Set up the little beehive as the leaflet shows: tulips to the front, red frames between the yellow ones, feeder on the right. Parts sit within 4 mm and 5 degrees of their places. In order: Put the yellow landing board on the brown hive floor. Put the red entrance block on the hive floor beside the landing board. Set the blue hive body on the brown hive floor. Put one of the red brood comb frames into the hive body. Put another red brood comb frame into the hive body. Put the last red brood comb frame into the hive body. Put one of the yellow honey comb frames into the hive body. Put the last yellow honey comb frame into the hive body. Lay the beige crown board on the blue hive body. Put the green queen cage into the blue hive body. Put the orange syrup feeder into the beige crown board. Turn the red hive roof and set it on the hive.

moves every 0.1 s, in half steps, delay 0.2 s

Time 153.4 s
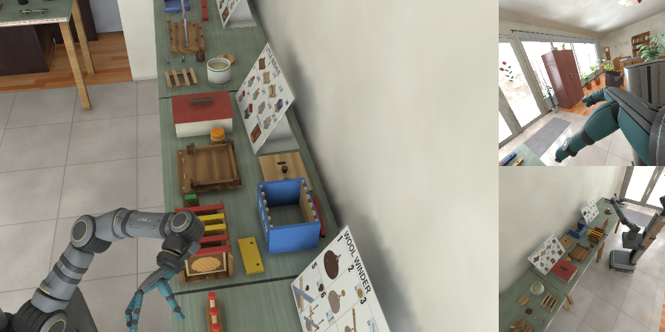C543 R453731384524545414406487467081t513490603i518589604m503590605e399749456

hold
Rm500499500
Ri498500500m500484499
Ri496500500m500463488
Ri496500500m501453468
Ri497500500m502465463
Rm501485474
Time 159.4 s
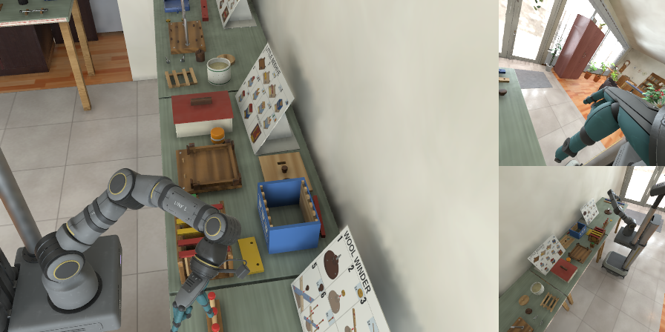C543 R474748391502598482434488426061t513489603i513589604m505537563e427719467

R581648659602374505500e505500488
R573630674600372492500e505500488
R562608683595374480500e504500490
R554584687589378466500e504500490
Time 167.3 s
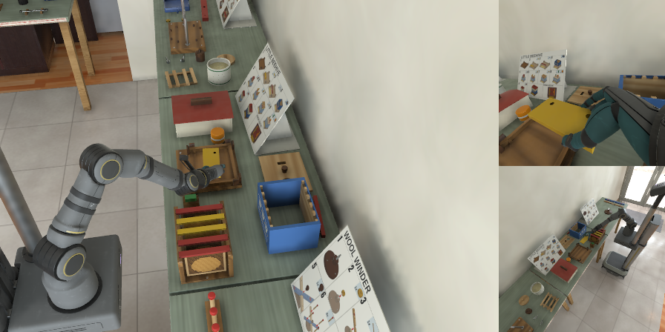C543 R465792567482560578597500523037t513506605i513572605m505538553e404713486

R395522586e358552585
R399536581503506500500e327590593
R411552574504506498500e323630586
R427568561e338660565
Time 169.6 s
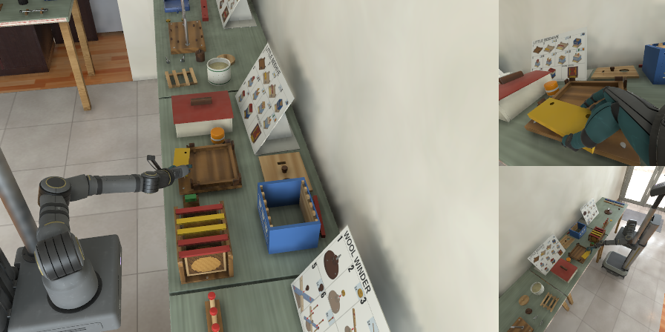C543 R437817590486558581598500517037t513506605i513572605m505538553e356765507

R505500497490478499500
R503510497493484499500
R503520497
R501530499500496500500
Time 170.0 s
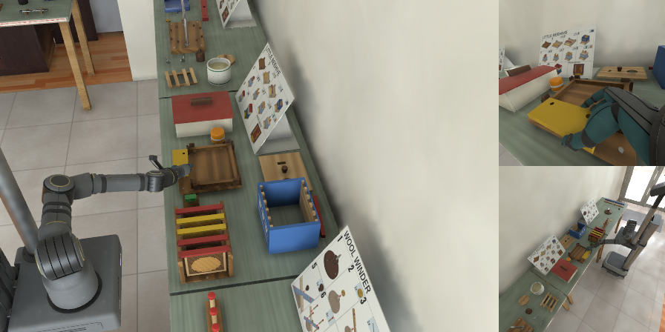C543 R437817590477562575596500529037t513506605i513572605m505538553e360764508

R501536499e505534497
R501534499e501546493
R501526499500500500500e498550490
R501516499e499540492
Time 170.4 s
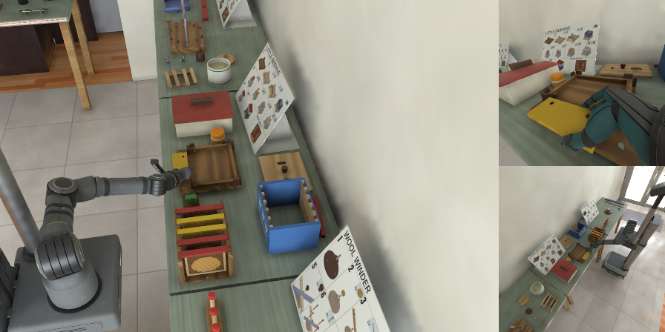C543 R437823590476562575595500530037t513505605i513571605m505538553e361769507

hold
hold
hold
hold
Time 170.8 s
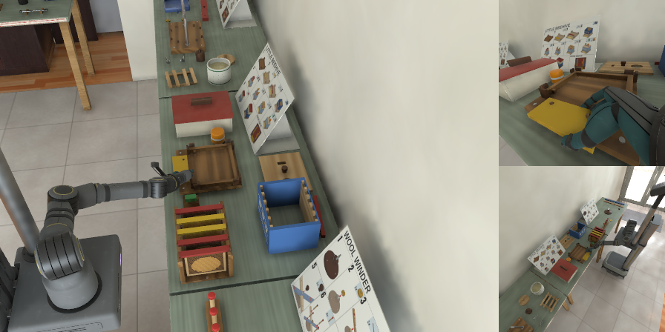C543 R437825590476562575595500530037t513505605i513571605m505538553e360774506

Rt502512499i501488499
Rt500504500i500496500
Rt500499500i500501500
Rt500499500i500501500
Rt500499500i500502500
Rt500498500i500502500
Rt500496500i500504500
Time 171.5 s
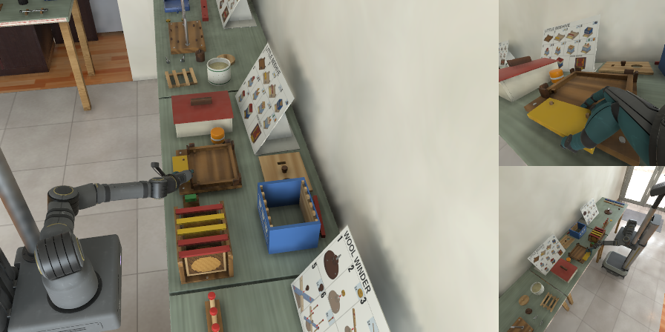C543 R437825590476562575595500530041t513503604i512574605m505538553e360774506

Rt500497500i500503500
Rt500499500
hold
R501496499
R501478499
R501452499i500501500m500500501
R501422499m500499504
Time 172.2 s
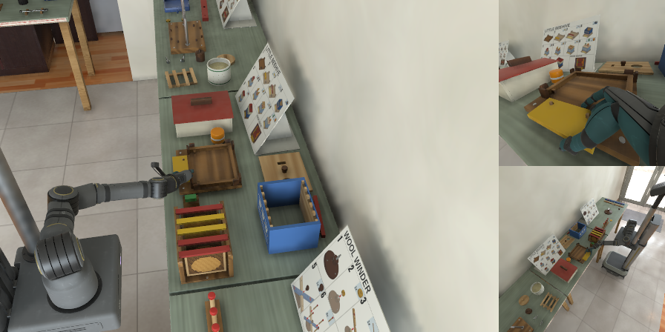C543 R437824590476562575595500530045t513500604i512577605m505538553e360773506

R501398499m500498506
R501386499m500499506e486432504
R501384499m500500505e486432501
R503394497m500500504
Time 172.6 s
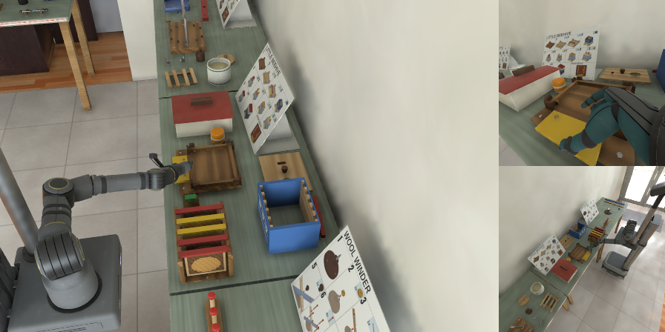C543 R437810590476562575595500530044t513500604i512578605m505536558e358763507

R503410497
R503440497m500500501
R501468499
hold
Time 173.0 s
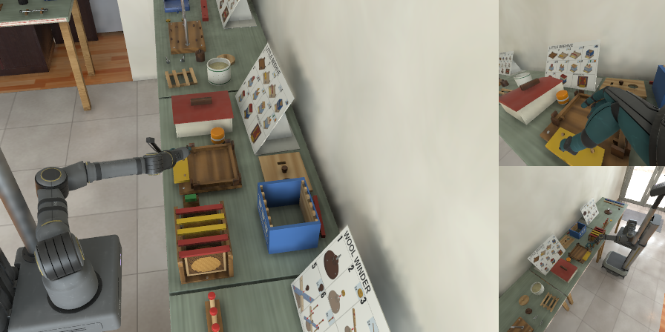C543 R437794590476562575595500530044t513500604i512578605m505536562e356754507

hold
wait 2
R505500497
R523500489500506500500
R556498472501514499500e522484506
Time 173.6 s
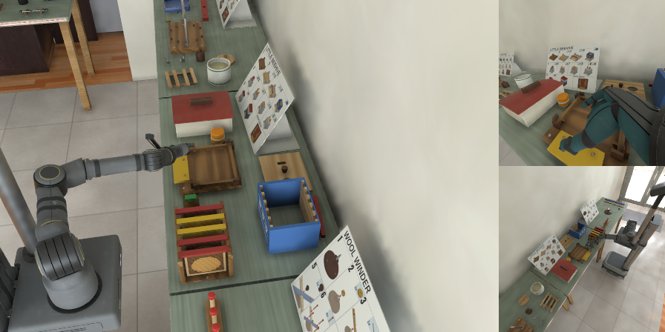C543 R437793590476562575595500530044t513500604i512578605m505536562e357753507

R596498449503524497500e545464510
R637498421503536497500e566444510
R665502392500546497500e588428506
R681504361497554497500e607414496
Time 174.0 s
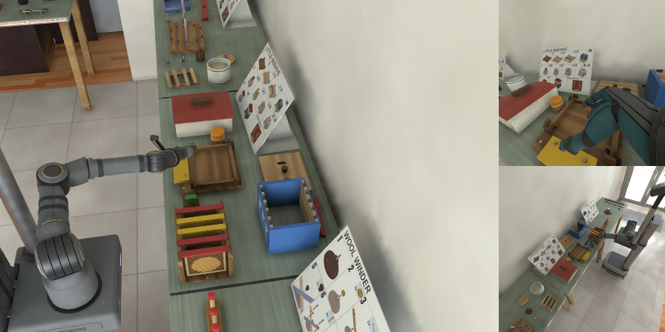C543 R447793585483562577598499522044t513500604i512578605m505536562e362748508

R682506336492558501500e621398478
R671504315487560502500e628390458
R652498304483560507500e628386434
R625486301479556511500e619384410
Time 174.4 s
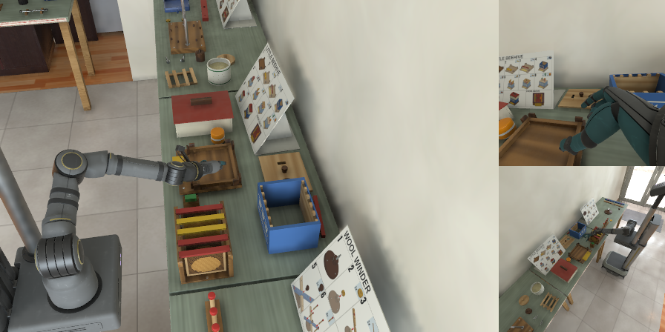C543 R478794562508563577600498491044t513500604i512578605m505536562e382733506

R597470306478548516500e604386389
R569452319478538516500e581392372
R546434333478530516500e555402362
R527420348480522514500e528412362
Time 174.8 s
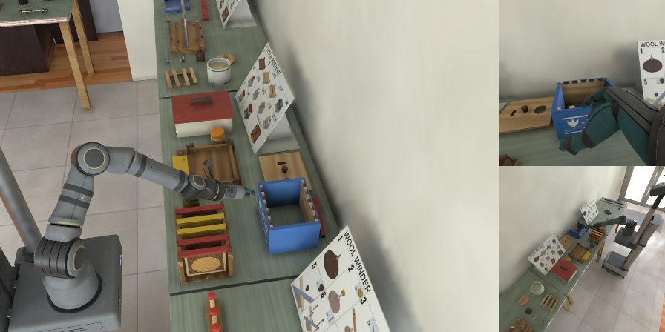C543 R499792529526572564592502461044t513500604i512578605m505536562e400714490

R511410363478514513500e505426371
R500408380481506510500
R492412397481502507500
R488424417485500505500
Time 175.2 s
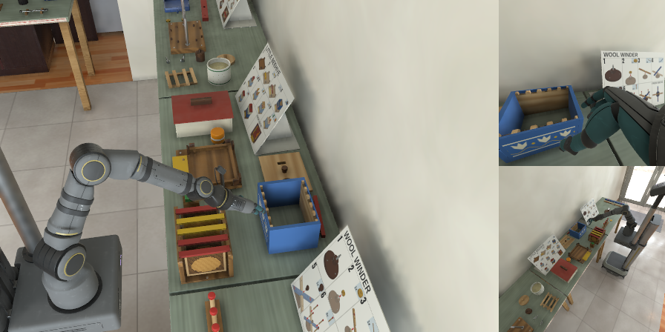C543 R504779504528581552586503449044t513500604i512578605m505536562e402701468

R489438437486500504500
R492458458
R494476476
R498492490497500500500
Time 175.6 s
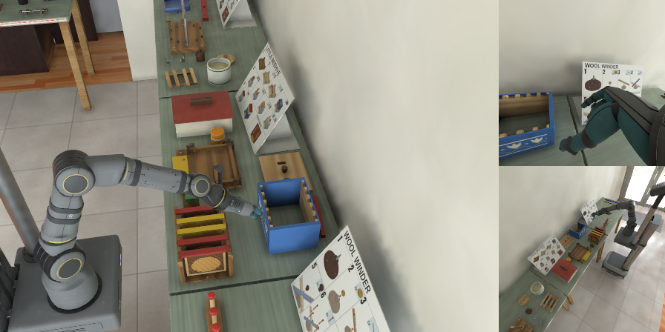C543 R502767490526586544586501449044t513500604i512578605m505536562e398696457

R500498497
hold
hold
hold
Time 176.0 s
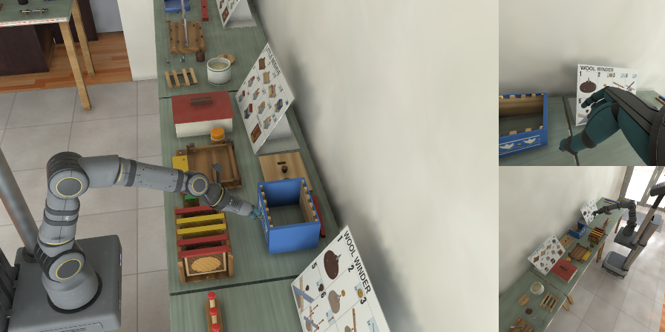C543 R501765488526587543586500449044t513500604i512578605m505536562e397696456

hold
hold
R499500499
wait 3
R501500499
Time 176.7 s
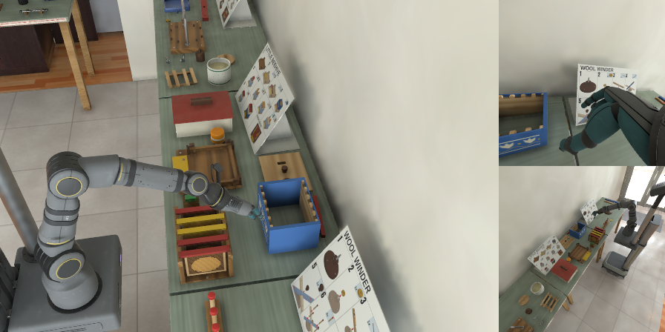C543 R501765488526587543586500449044t513500604i512578605m505536562e397696456

B501503499
B501509499
B502517500
B503525500
B504533500
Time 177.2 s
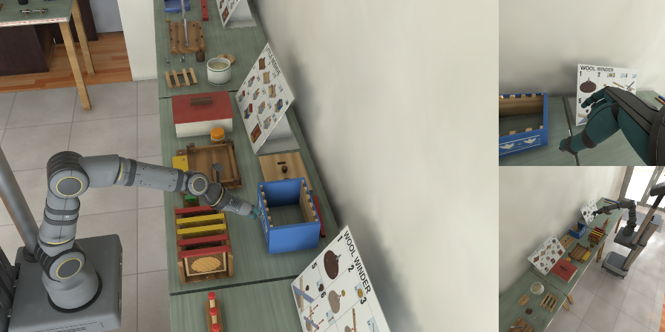C543 R501765490526587543586500449044t513500604i512578605m505536562e397696460

B505540500
B506547500
B507554500
B508559500
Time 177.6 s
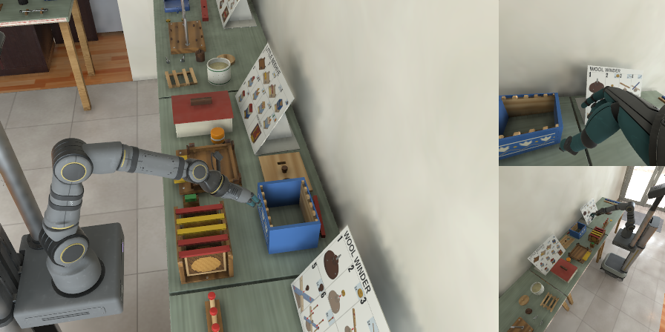C543 R500765505526587543586500449044t513500604i512578605m505536562e396696476

B509563499
B509567499
B509570500
B509572500
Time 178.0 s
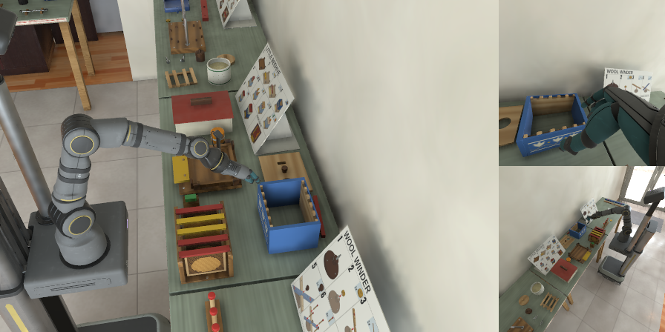C543 R500765530526587543586500448044t513500604i512578605m505536562e395696503

B510572500
B510572499
B509571499
B509570500
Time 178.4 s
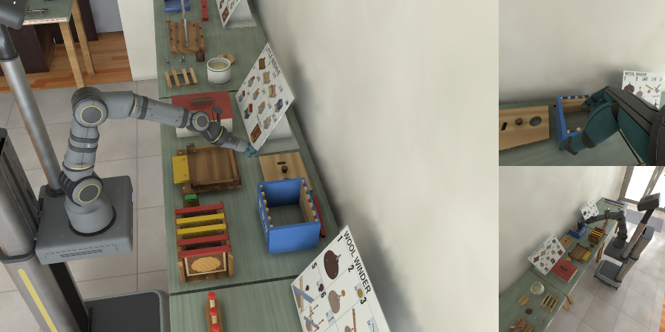C543 R498765561526587543586500448044t513500604i512578605m505536562e394696533

B509567500
B508562500
B507557500
B507552500
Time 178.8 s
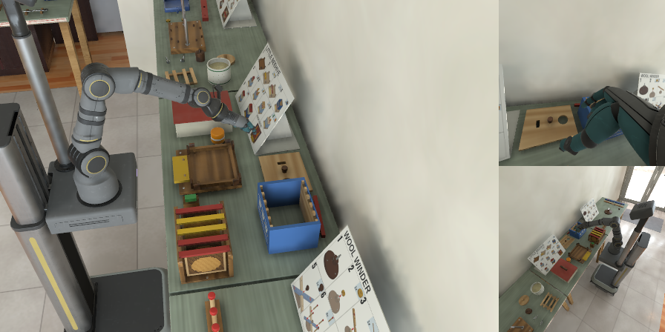C543 R497765591526587543586500448044t513500604i512578605m505536562e393696562

B506546499
B505539499
B504532500
B503524500
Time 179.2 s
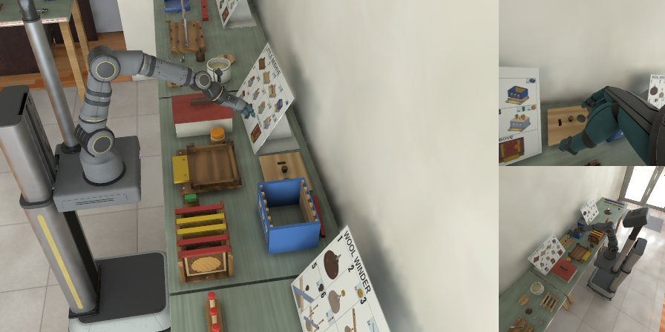C543 R497765612526587542586500448044t513500604i512578605m505536562e392696582

B502515500
B501507500
B507502500
B521500500
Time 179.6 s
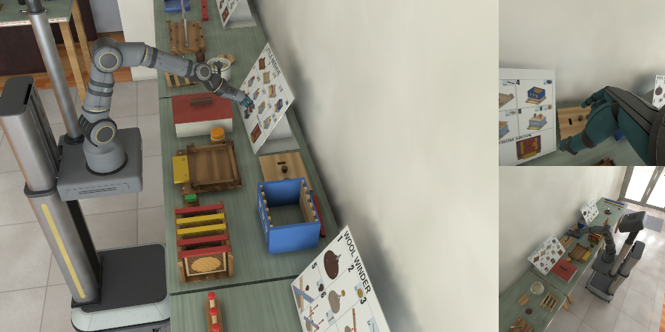C543 R496765621526587542586500448044t513500604i512578605m505536562e392696589

B537499500
B548499501
B553500501
B551500500
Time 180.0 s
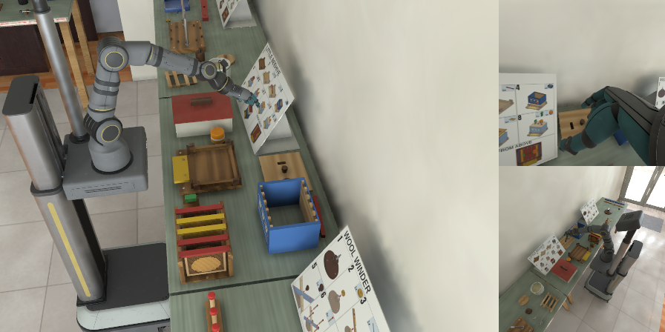C543 R507765622526587543586500448044t513500604i512578605m505536562e405696592

B542500500
B527500500
hold
hold
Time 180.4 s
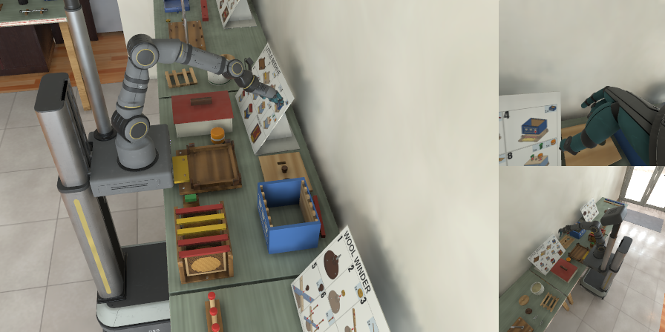C543 R527766626526587543586500448044t513500604i512578605m505536562e422696595

hold
hold
hold
hold
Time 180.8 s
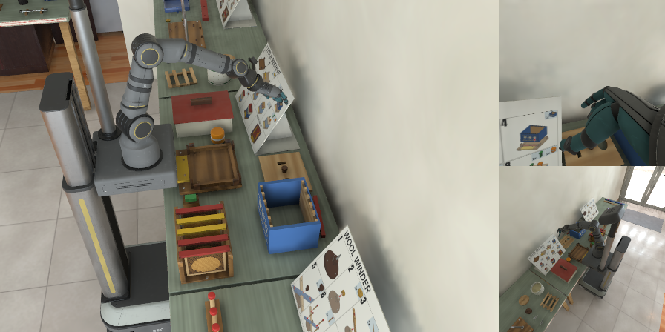C543 R527765626526587543586500448044t513500604i512578605m505536562e423696595

hold
R508490485499498501500t500504500i500497500
R516484466495498503500t500510500i500491500
R530490441488494508500t500512500i500488500
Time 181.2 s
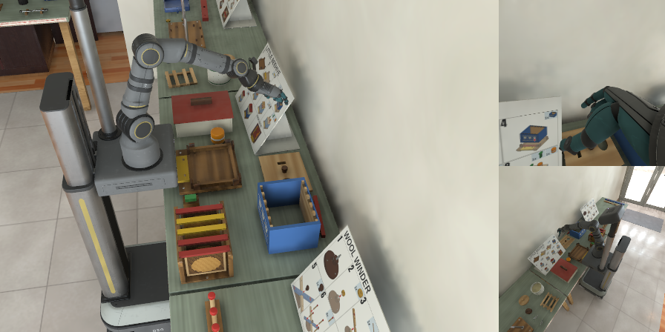C543 R527765626526587543586500448043t513501604i512577605m505536562e423696594

R542504419479492511500t500511500i500489500e538510478
R551522403470488516500t500509500i500490500e556518470
R554534393464486519500t500507500i500495500e567524463
R554540393462484519500t500501500i500496500e571530462
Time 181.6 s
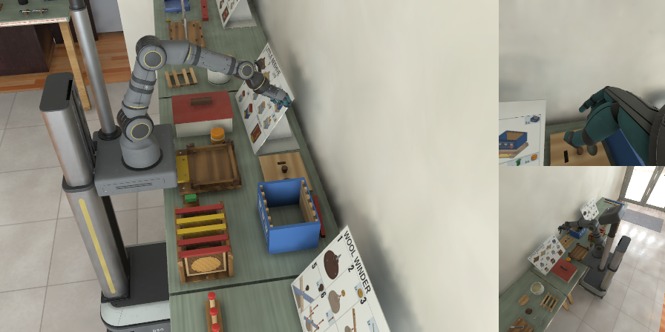C543 R533765614519592534588500452023t513514604i512563605m505536562e428697591

R553542398462484519500t500502500e571534459
R551542403460482518500i500495499e568540459
R550540408459484517500t500507499i501491498m500500498e564542466
R547540411457484515500t500501500i500499500m500500501e560546478
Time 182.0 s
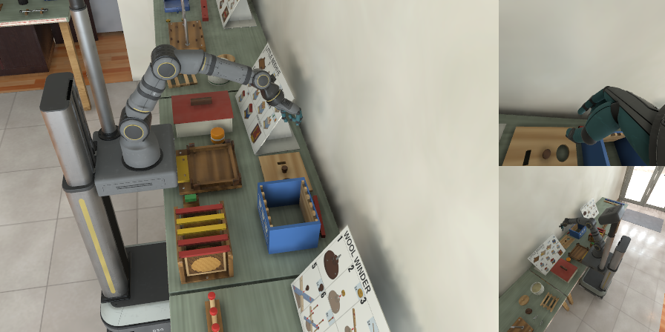C543 R541772596506599513592500461018t513517604i513559605m505536562e440702585

R544540414457484515500i500504501m500500501e556546488
R543540415457484513500t500499500e552548495
R543540418457482513500i500502500
R543542418455482511500
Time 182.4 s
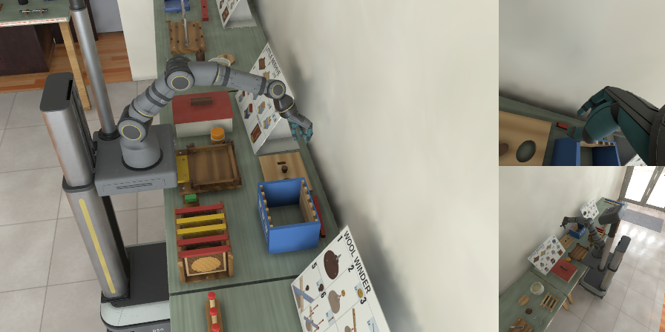C543 R549779581496599489595500470016t513519604i513559605m505536562e450710581

R542546417455484511500
R540554418455484508500
R540564421455484508500
R537576428455482506500
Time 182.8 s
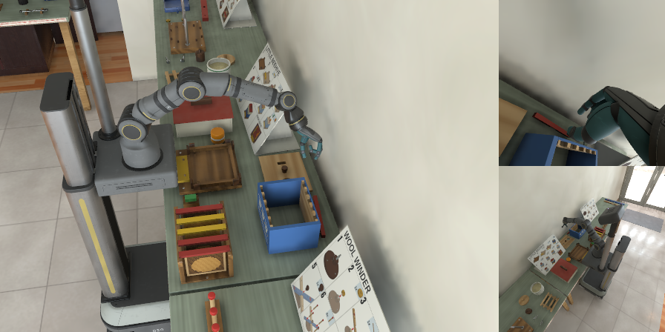C543 R556787566492593464598501479016t513519604i513559605m505536562e458720581

R533590436455482506500
R527604449456482504500
R519612463459484504500
R510610480465486501500e528584538
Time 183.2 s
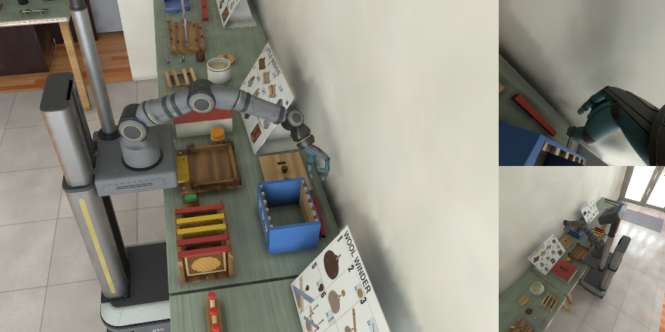C543 R561800554493580441599501489016t513519604i513559605m505536562e465733582

R505602491470488500500
R501586499480492498500
R501568501487494499500
R499542501
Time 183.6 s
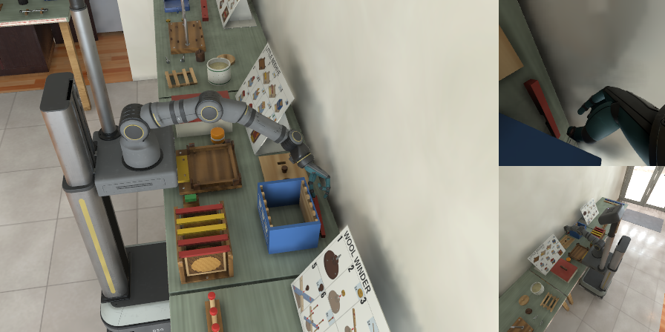C543 R563817551497568427600501496016t513519604i513559605m505536562e469746587

hold
hold
hold
R500500500
